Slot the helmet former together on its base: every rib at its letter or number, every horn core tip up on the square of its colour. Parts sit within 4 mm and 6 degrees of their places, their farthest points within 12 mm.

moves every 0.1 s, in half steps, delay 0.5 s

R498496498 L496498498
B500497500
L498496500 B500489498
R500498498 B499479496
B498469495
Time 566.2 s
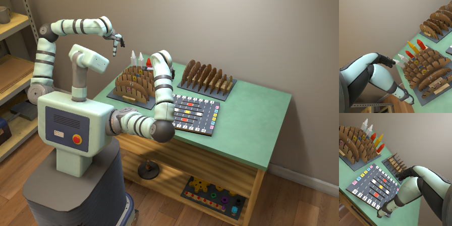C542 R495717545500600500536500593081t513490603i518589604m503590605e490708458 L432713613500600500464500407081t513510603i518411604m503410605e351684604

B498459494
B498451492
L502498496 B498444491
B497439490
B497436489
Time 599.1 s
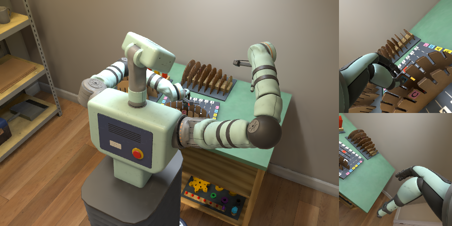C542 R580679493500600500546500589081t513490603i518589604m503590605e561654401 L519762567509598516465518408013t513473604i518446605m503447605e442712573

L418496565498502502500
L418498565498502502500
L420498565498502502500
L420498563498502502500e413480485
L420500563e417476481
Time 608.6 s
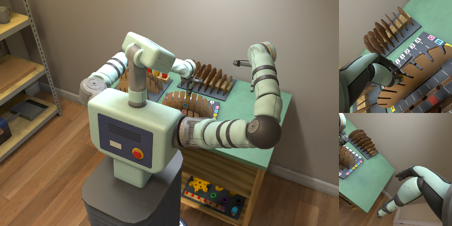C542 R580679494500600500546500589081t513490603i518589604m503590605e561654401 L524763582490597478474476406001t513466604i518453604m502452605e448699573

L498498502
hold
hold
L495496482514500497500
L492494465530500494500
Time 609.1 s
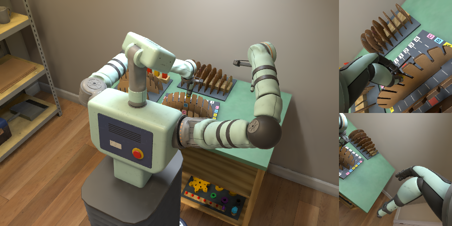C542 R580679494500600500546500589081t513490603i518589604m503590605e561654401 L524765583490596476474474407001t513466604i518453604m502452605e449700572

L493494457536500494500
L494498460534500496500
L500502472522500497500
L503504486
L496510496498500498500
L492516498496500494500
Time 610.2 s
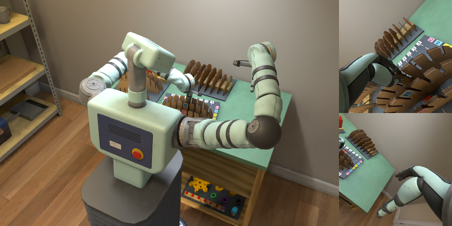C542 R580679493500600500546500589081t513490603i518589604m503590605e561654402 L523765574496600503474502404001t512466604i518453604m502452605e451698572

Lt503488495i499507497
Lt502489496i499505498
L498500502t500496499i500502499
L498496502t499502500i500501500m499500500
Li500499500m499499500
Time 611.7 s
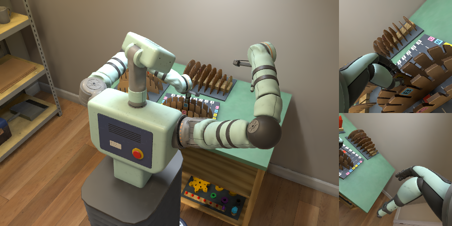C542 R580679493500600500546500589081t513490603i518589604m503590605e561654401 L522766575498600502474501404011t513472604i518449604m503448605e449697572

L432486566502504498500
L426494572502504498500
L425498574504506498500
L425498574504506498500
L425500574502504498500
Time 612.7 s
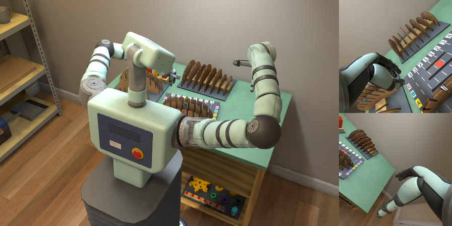C542 R580679494500600500546500589081t513490603i518589604m503590605e561654401 L498755600500600505467505406014t513474604i518447606m503447605e415693578

L425498574502506498500
L426500572504506498500
L430502568504504498500
L438506560502504498500
L451508547
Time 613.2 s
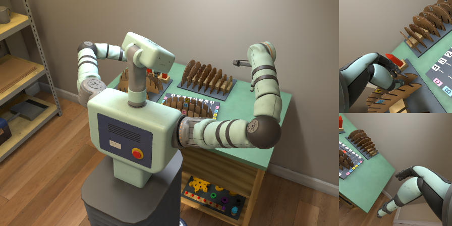C542 R580679494500600500546500589081t513490603i518589604m503590605e561654401 L480756619502600507464507407014t513474604i518447606m503447605e400693576

L466510532502502500500
L481510517
L494504504502500500500
hold
L500496498
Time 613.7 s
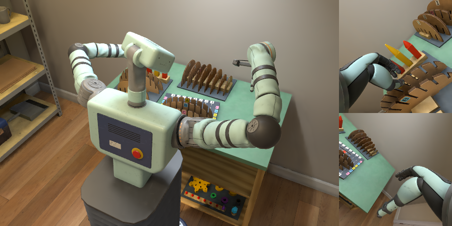C542 R579679494500600500546500589081t513490603i518589604m503590605e561654401 L459757639504600508459509409014t513474604i518447606m503447605e390694572

hold
L500504498
L500518496
L500528496
L500530498
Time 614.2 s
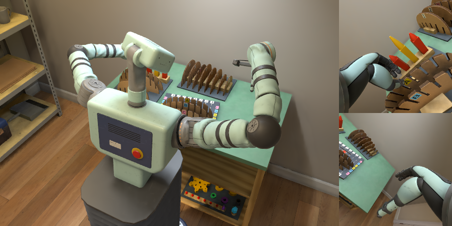C542 R580679494500600500546500589081t513490603i518589604m503590605e561654401 L456759643504599509458510410014t513474604i518447606m503447605e390696572

L500522498
hold
hold
hold
hold
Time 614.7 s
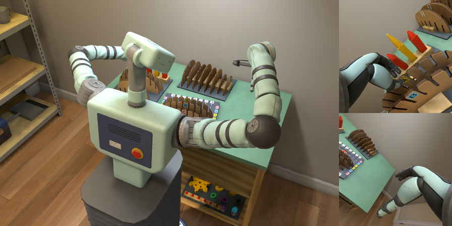C542 R580679494500600500546500589081t513490603i518589604m503590605e561654401 L456763643504599509459510410014t513474604i518447606m503447605e391698573

hold
L500498498
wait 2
Lt500496501i500504500m500505500
Lt500491500i500508498
Lt501490499i499509497m500505500
Lt501491498i499509497
Lt502489497i499509497
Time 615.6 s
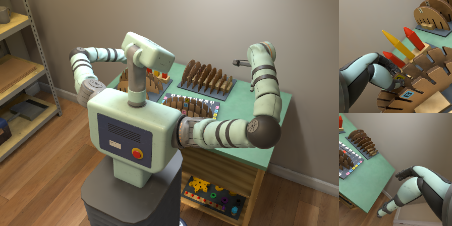C542 R580679494500600500546500589081t513490603i518589604m503590605e561654401 L456767643504599509459510410014t513474604i518447606m503447605e391699573

Lt502484494i499509496
Lt502483494i499509496m501502499
Lt502483493
Lt502482493m501504498
Lt502482492i500510496m500505497
hold
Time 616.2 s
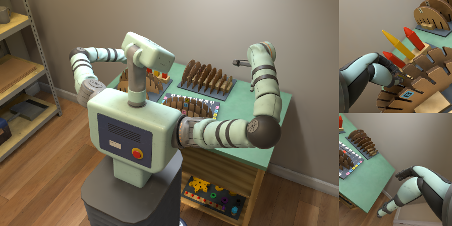C542 R580679494500600500546500589081t513490603i518589604m503590605e561654401 L456767643504599509459510410002t513468605i518454605m503452606e391699573

hold
L500482498
L500466498
L498456496e496474498
L498452496
L500456498
L500464498
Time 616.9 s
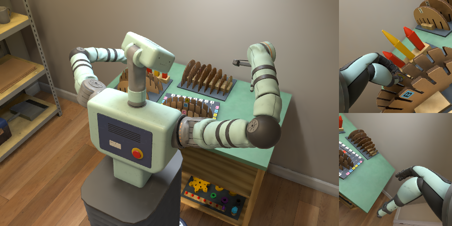C542 R579679494500600500546500589081t513490603i518589604m503590605e561654401 L457766643504599509459510410001t513466604i518453605m504452605e391699573

L500478498t502494498m500503500
Lt502491496m499504499
Lt503488495m499506499
Lt503484493m500507498
L500492498t504482492m501507497
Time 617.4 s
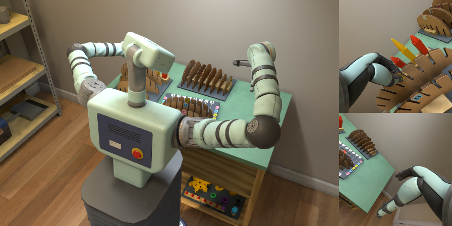C542 R579679494500600500546500589081t513490603i518589604m503590605e561654401 L456755643504599510459510410001t513466604i518453605m504452605e390693572

L500466496t503482492
L504436494
L517416485498498500500
L532412472496498502500
L555430457494496504500
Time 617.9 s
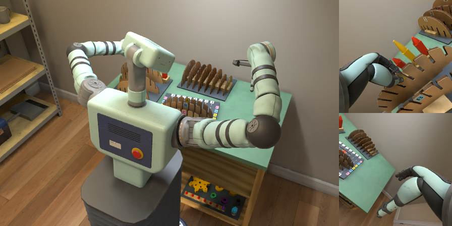C542 R579679494500600500546500589081t513490603i518589604m503590605e561654401 L456755643504599509459510410001t513467604i518454604m503454606e389693572

L573452446492496504500e545470513
L584474439490496505500e557476515
L586492435490494505500e563484516
L586498435490494503500e571490516
L586500435488496503500e575488513
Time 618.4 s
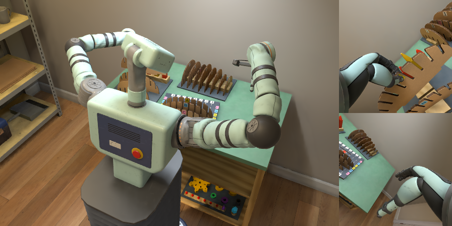C542 R579679494500600500546500589081t513490603i518589604m503590605e561654401 L462737639504600508460508409000t514467604i518453605m503454606e390686571

L586502433488496503500
L586500433490494505500
L586500435490494503500
L588500435490496503500
L586504435490496503500
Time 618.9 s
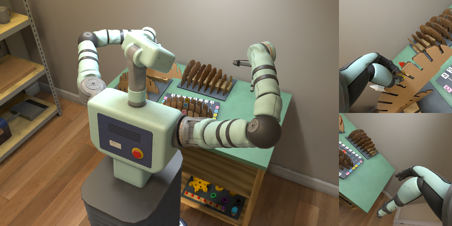C542 R580679494500600500546500589081t513490603i518589604m503590605e561653401 L485733622499600498464498407000t514467604i518453605m503454606e404680575

L582514437490496501500
L574534442490496501500
L561554452492496502500
L542574466494496502500
L523580481
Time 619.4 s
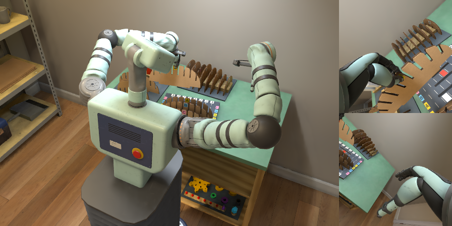C542 R580679494500600500546500589081t513490603i518589604m503590605e561654401 L512735602495599487469486406000t514467604i518453605m503454606e433678574

L509572490
L498556496
L496538500
L496524500
L496512498
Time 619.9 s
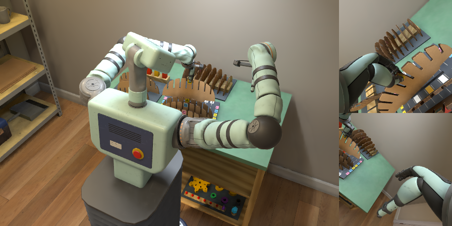C542 R580679493500600500546500589081t513490603i518589604m503590605e561654401 L526750591493598480473479406000t514467604i518453605m503454606e448684571

L498500498
hold
hold
hold
hold
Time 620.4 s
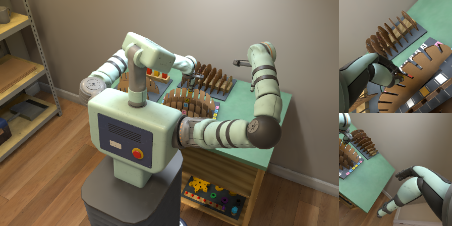C542 R580679493500600500546500589081t513490603i518589604m503590605e561654401 L527763590493598480473479406000t514467604i518453605m503454606e451693571

L496496500
hold
L496496500
hold
hold
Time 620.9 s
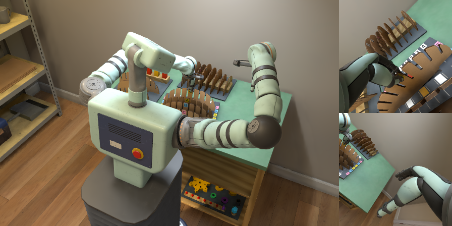C542 R580679494500600500546500589081t513490603i518589604m503590605e561654401 L527763590493598480473479406000t514467604i518453605m503454606e451694571

L496498496500510498500
L494502494500520498500
L494504496500514498500
L496506498
L498504504
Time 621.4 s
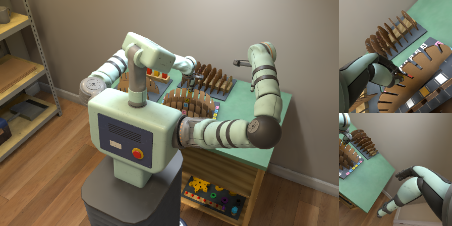C542 R580679494500600500546500589081t513490603i518589604m503590605e561654401 L527763590493598480473479406000t514467604i518453605m503454606e451694571

L500500508500500500500
L500498506
hold
hold
hold
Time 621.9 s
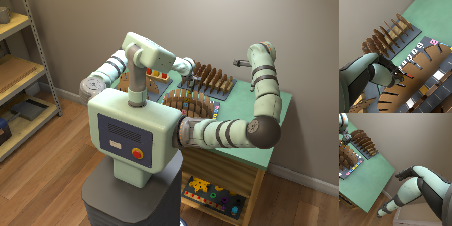C542 R580679494500600500546500589081t513490603i518589604m503590605e561654401 L526765590493598481464479409000t514467604i518453605m503454606e449695572

L495494482516500497500
L492492465530502494500
L492494459536502494500e508474494
L494498460534500496500e525478487
L500500472522500499500e523494489
L503502486e512504495
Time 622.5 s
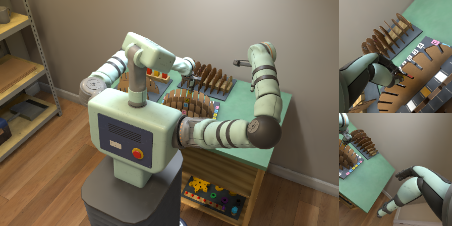C542 R580679494500600500546500589081t513490603i518589604m503590605e561654401 L527765591493598482464481409000t514467604i518453605m503454606e449695572

L496510496498500498500
L490514497496500494500
L488514499498500494500
L492512500498500496500
L496506500
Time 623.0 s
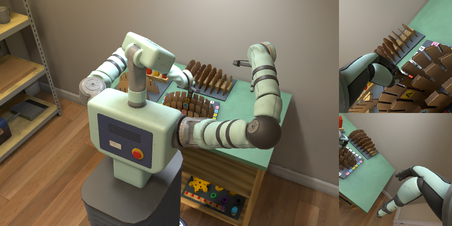C542 R580679493500600500546500589081t513490603i518589604m503590605e561654401 L526764583497600509463507407000t514466604i518453605m503454606e452691570

hold
L496506500
hold
Lt502487495i499508497m500499500
L496500500t500496499i500503499m500499500
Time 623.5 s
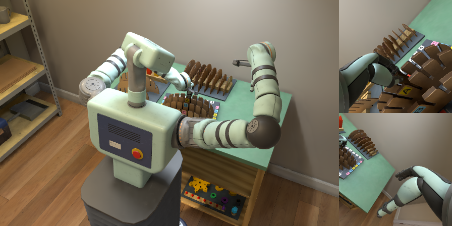C542 R580679493500600500546500589081t513490603i518589604m503590605e561654402 L525767583501600508463508407000t514466604i518453605m503454605e450692572

L496496500t500501500i500499500
Lt500502500i500499500
Lt500502500i500498500m500499500
Lt500502500i500498500m500498500
Lt500504500i500496500m500494500
L498496500t499504500
Lt499504500
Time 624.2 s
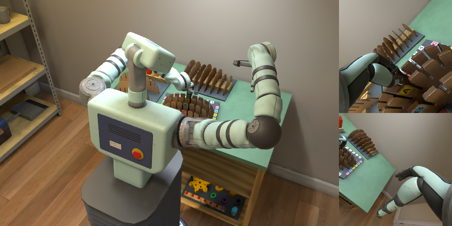C542 R580679494500600500546500589081t513490603i518589604m503590605e561654402 L525766583501600508463508407003t514468604i518452605m503452606e449692572

L498490498
L498468498
L494450502
L479446511
L460452526
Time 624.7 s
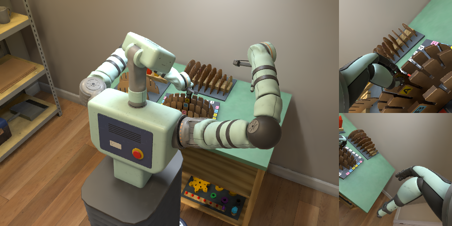C542 R580679493500600500546500589081t513490603i518589604m503590605e561654401 L524766583501600508463507407011t514472604i518448605m503448606e449692572

L437468542500502500500
L418482557500502498500e413488519
L410496563500502498500e409494515
L408502563e411498509
L408504561502502500500
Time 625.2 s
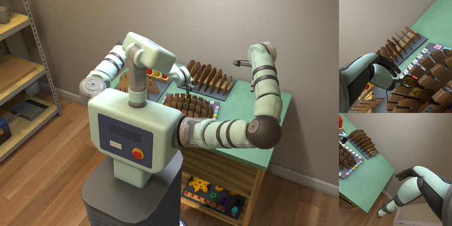C542 R580679493500600500546500589081t513490603i518589604m503590605e561654401 L522757584501600508463507407015t513474604i518447605m503446606e443685573

L410504561
L410504563500502498500
L410504561500504498500
L408504561
L408504563502502500500e435500482
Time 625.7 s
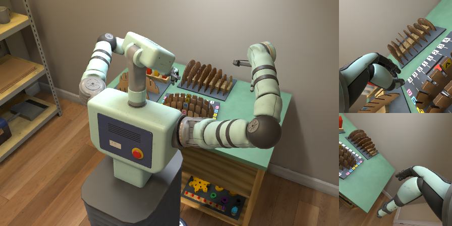C542 R580679494500600500546500589081t513490603i518589604m503590605e561654401 L500754600502600508461508408015t513474604i518447605m503446606e418683577

L410504563502502498500e447500483
L414506559e455500483
L421508553
L433510544502502500500
L454512531
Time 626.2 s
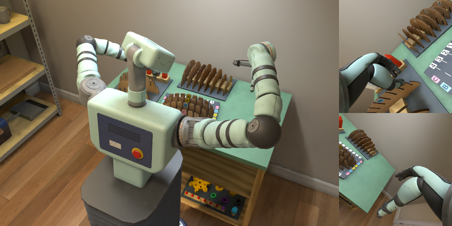C542 R580679494500600500546500589081t513490603i518589604m503590605e561654401 L478756616503600508459509409015t513474604i518447605m503446606e400685574

L473512518
L488506505
L496500500
hold
hold
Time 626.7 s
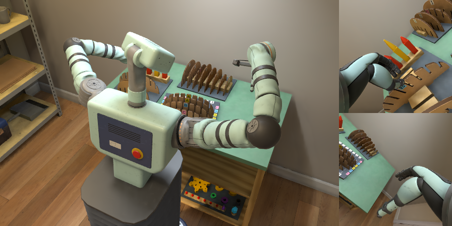C542 R579679494500600500546500589081t513490603i518589604m503590605e561654401 L456759632504599509458510410015t513474604i518447605m503446606e388685570

hold
hold
L502498496
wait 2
L500510498500500498500
L500526500
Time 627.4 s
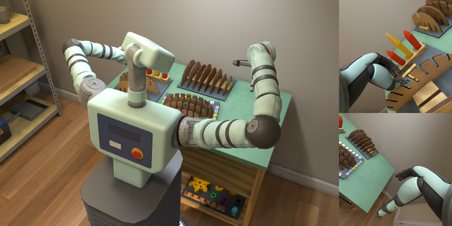C542 R579679494500600500546500589081t513490603i518589604m503590605e561654401 L452761635504599510457511410015t513474604i518447605m503446606e387686570

L500530500
L500526498
L498514498
hold
hold
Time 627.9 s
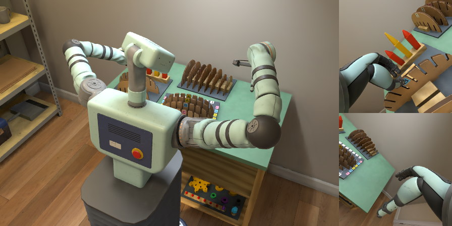C542 R580679494500600500546500589081t513490603i518589604m503590605e561654401 L453764634505599510458511410015t513474604i518447605m503446606e387688570

Lt500495500i500504500m500506499
Lt500492499i500506499m500505500
Lt500491499i500507499m500506500
Lt501492499i499507498
Lt501491499i499507498
Lt501490498i499509497m500503499
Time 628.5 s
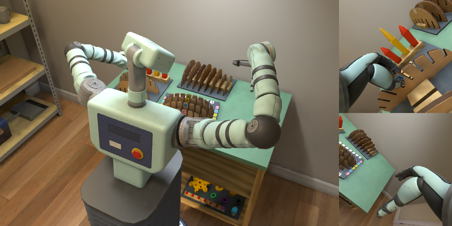C542 R579679494500600500546500589081t513490603i518589604m503590605e561654401 L453768634505599510458511410013t513473604i518448605m503447606e388691571

Lt501487496i499509496m501504498
Lt502483494m501505497
Lt502483493m501506497
Lm500506496
hold
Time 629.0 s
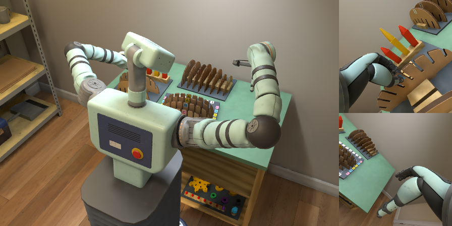C542 R580679494500600500546500589081t513490603i518589604m503590605e561654401 L453768634505599510458511410002t513467605i518453605m503452606e388691571

hold
L500484498
L500468498
L498456498500500500500
L498452498
L500456498
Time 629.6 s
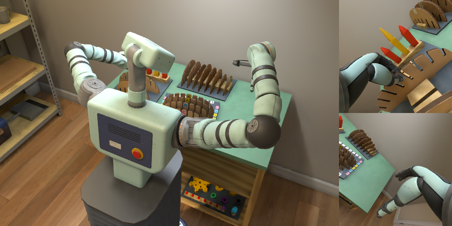C542 R579679494500600500546500589081t513490603i518589604m503590605e561654401 L453768634505599510458511410001t513465604i517452605m504452605e388691571

L500466498e502480498
L500480498
L500490498
hold
hold
